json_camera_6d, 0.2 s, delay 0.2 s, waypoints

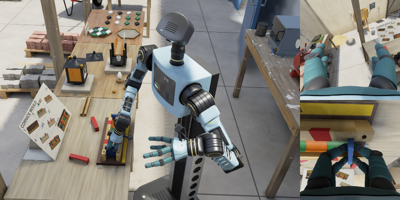R -224 275 1708, -37 73 57, 1 62 -79, 6, tips 19 -10 131, 19 12 131, -19 12 131, -19 -11 131. L 1 183 1047, -98 12 18, 13 -31 94, 112, tips 19 66 131, 19 -66 131, -19 -66 131, -19 66 131. Base. Camera 1368, 3 -79 -62
{"right": {"position": [-0.224, 0.275, 1.708], "rotation": [0.930, 0.283, 0.232, 0.007, 0.619, -0.785], "gripper": 0.006, "thumb": [0.019, -0.010, 0.131], "index": [0.019, 0.012, 0.131], "middle": [-0.019, 0.012, 0.131], "ring": [-0.019, -0.011, 0.131]}, "left": {"position": [0.001, 0.183, 1.047], "rotation": [-0.169, -0.943, -0.288, 0.132, -0.311, 0.941], "gripper": 0.112, "thumb": [0.019, 0.066, 0.131], "index": [0.019, -0.066, 0.131], "middle": [-0.019, -0.066, 0.131], "ring": [-0.019, 0.066, 0.131]}, "base": [0.000, 0.000, 0.000]}

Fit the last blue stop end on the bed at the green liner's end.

{"right": {"position": [-0.225, 0.279, 1.711], "rotation": [0.930, 0.283, 0.234, 0.010, 0.619, -0.786], "gripper": 0.000, "thumb": [0.019, 0.002, 0.126], "index": [0.019, -0.007, 0.121], "middle": [-0.019, -0.007, 0.122], "ring": [-0.019, 0.008, 0.121]}, "left": {"position": [0.001, 0.182, 1.048], "rotation": [-0.168, -0.943, -0.287, 0.132, -0.310, 0.942], "gripper": 0.112, "thumb": [0.019, 0.066, 0.131], "index": [0.019, -0.066, 0.131], "middle": [-0.019, -0.066, 0.131], "ring": [-0.019, 0.066, 0.131]}, "base": [0.000, 0.000, 0.000]}
